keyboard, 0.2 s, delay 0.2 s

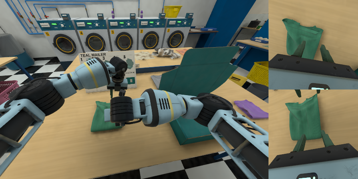R -89 413 249, -25 88 42, 96 16 23, 52. L -111 414 395, -15 99 -8, 98 16 15, 52. Base. Head 0 42. Camera 512, 0 67 74, 100 0 0

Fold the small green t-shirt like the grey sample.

R> d2 f16 w2 L> d1 f15 w1
